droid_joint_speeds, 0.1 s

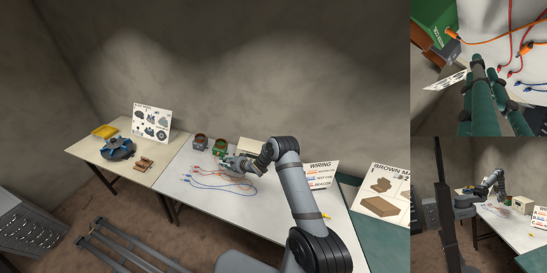R joints 16 -42 60 108 -28 -53 114, 637 322 99, 38 72 -58, -28 -51 -82, 26. Torso joints 858. Base. Camera 19 200 842, 71 29 -64, 37 -93 0

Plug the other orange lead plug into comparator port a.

[0.03, 0.33, 0.14, -0.40, -1.36, -0.08, 0.50, 0.79, 0.000, 0.000, 0.000, 0.00]
